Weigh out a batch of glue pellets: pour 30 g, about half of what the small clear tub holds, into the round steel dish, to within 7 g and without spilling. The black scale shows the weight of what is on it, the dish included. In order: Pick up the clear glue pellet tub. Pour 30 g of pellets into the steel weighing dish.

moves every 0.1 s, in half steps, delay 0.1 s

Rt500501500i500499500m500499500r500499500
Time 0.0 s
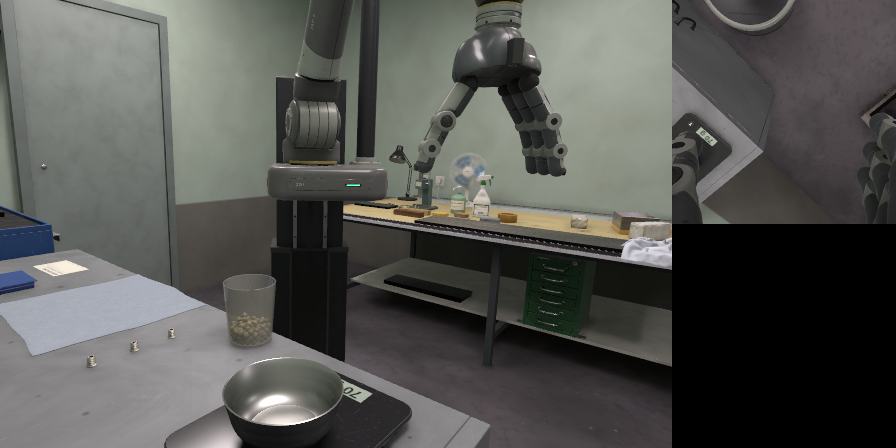C511 R552503405500600500599500510152t500408676i530590678m500590678r470590678e498399481

R488504501500496500500t500509500i500491500m500491500r500491500
R470510501500490500500t500512500i500488500m500488500r500488500
R450518501502482500500t500511499i500489499m500489499r500489499
R434524501504476500500t500508499i500490499m500490499r500490499
R429528502512474503500t500507500i500489500m500489500r500489500
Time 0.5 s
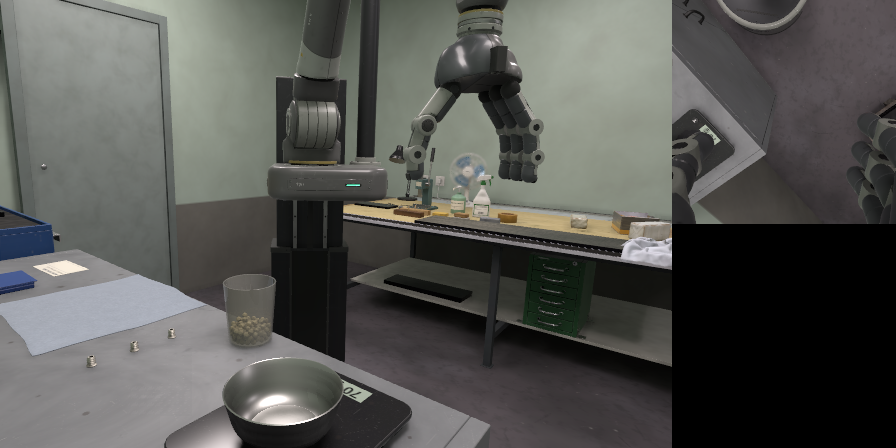C511 R542507406500600501597500523132t500421676i530576678m500576678r470576678e494398482

R434528501519474506500t500507500i500495500m500495500r500495500
R440528498523474509500t500507500i500495500m500495500r500495500
R442528498523474511500t500499500i500498500m500498500r500498500
R446528498521476510500t500506502i500493501m500493501r500493501
R450528501521476512500t500502499i500499500m500499500r500499500
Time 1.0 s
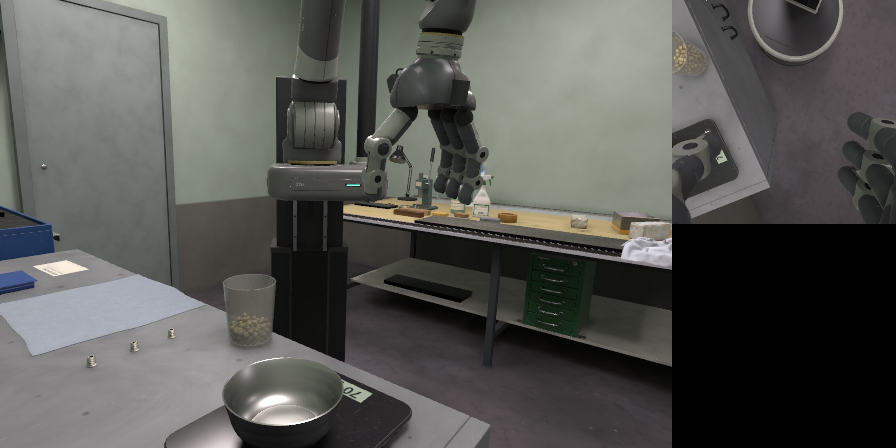C511 R526514406491598518589500545119t500426677i530568678m500568678r470568678e492402474

R452530499521474514500t500502500i500499500m500499500r500499500
R454530499520474516500t500510500i500496500m500496500r500496500
R458530500520476516500t500499500i500501500m500501500r500501500
R460530500518476516500t500500499
R462530500518474518500
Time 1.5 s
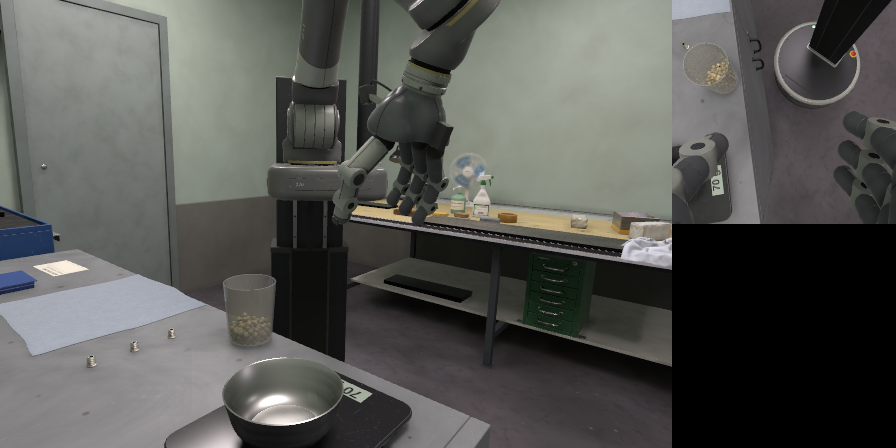C511 R512522406473591533576499565110t500432677i530565678m500565678r470565678e493410462

R466530500516474520500t500499499
R470532501516474520500
R472532501516474520500
R474532501514474522500
R478532502512474521500
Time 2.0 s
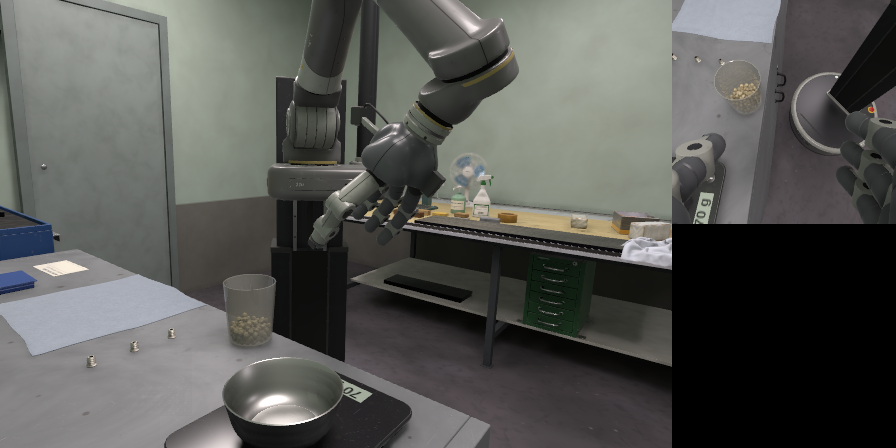C511 R502531406446576536555499584113t500430676i530567678m500567678r470567678e502421453

R481532504512474521500
R482532502510474523500
R484532502508474523500
R488532503508474523500
R490534503507474525500
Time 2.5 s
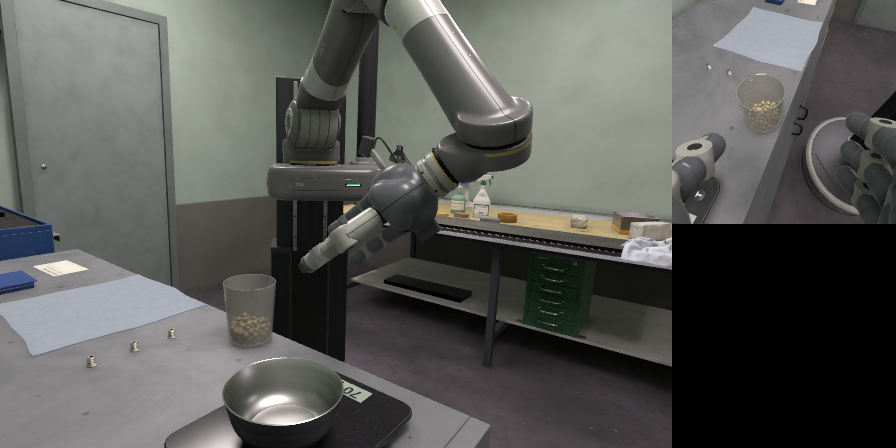C511 R497540407424559526533500595113t500430676i530567678m500567678r470567678e512430449

R492534503505474525500
R496532504506476523500
R498530504504476521500
R498526502502480518500
R500518502500486514500
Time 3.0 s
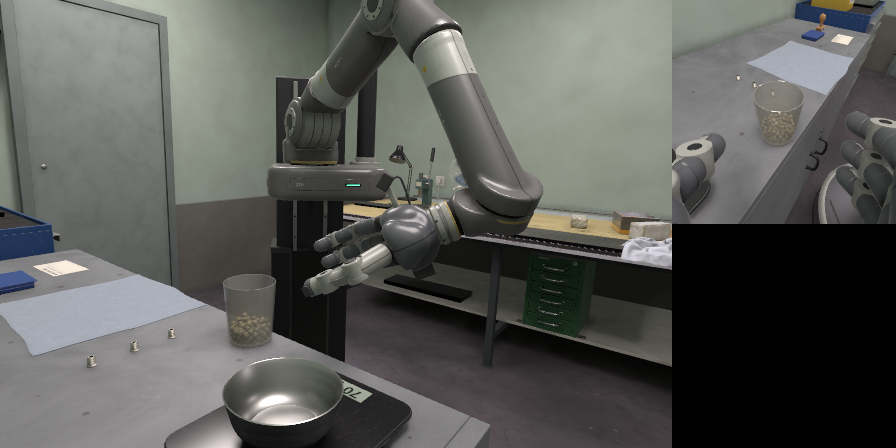C511 R495547407410542511512500599113t500430676i530567678m500567678r470567678e522438448

R500510500499492508500
hold
hold
R498500502t500502500
R484508502t500506500i500496500m500496500r500496500
